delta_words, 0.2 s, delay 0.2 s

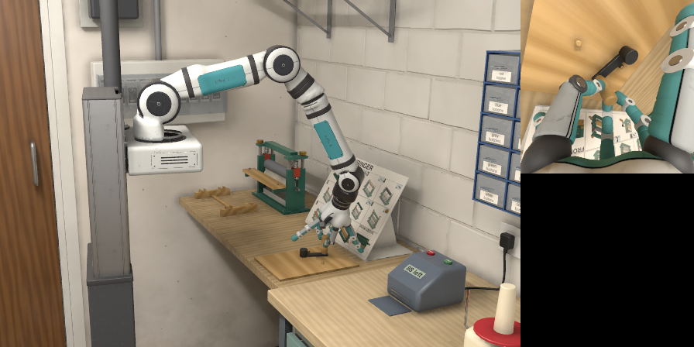R 216 694 1864, -24 91 35, -3 -36 93, 18, tips 0 -19 147, 112 -36 130, 10 13 147, -9 12 147, -111 -36 131. Base. Camera 1598, 0 25 97, 100 -1 0

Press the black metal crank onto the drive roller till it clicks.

R up 8 close 17t500531478i490503508m484479482r515478481l509503508
